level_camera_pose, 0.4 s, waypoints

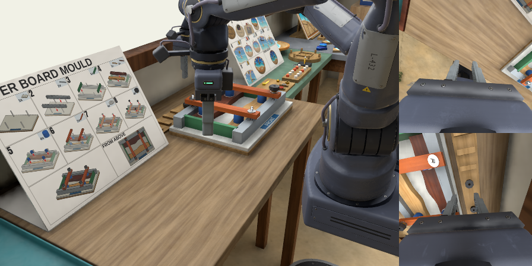R -26 389 1188, 0 100 0, -83 0 56, 40. L 17 323 677, 0 100 0, 2 0 100, 31. Base. Camera 515, 0 45 89, 100 0 0
R493597547500600500417500556040 L504581419500600500502500600031 B500500500

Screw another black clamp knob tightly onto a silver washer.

R490614548500600500409500542040
